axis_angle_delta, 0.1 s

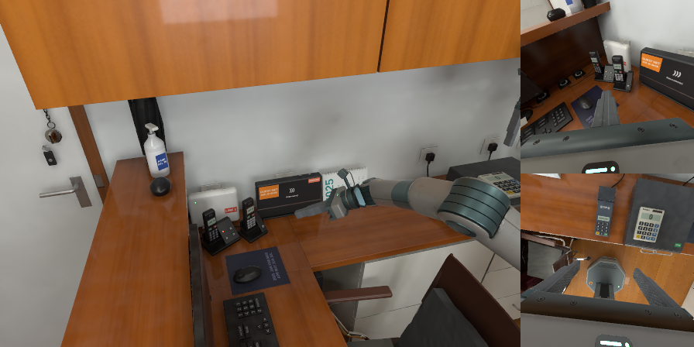R 519 55 417, 0 0 -100, 0 -100 0, 128. L 611 776 199, 44 74 -50, 82 -56 -10, 0. Camera -224 1070 907, 84 -17 -52, -22 -97 -4

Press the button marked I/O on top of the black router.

right position: 0.0 0.0 0.0; rotation: 0.91 -0.38 0.13 0.1
left position: 5.6 -5.0 1.8; rotation: -0.45 0.27 -0.85 8.8; gripper: 0.0
